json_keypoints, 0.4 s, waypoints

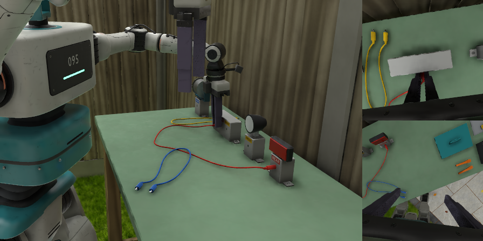R 436 -55 1182, 0 0 -100, 0 -100 0, 128. L 419 523 888, 6 4 -100, 52 -85 0, 11. Base. Camera 582 -801 1350, -21 92 -32, 97 22 1
{"right": {"points": [435.6, -55.4, 1301.7, 436.0, 18.9, 1181.8, 435.9, -129.1, 1181.5]}, "left": {"points": [411.4, 517.9, 1007.7, 426.7, 509.5, 888.0, 410.7, 535.8, 888.1]}, "base": [0.0, 0.0, 0.000]}

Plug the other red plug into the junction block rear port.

{"right": {"points": [437.2, -54.4, 1301.1, 437.4, 19.8, 1181.2, 437.3, -128.2, 1181.0]}, "left": {"points": [413.6, 519.1, 1007.6, 427.4, 515.8, 888.0, 417.0, 532.9, 888.0]}}
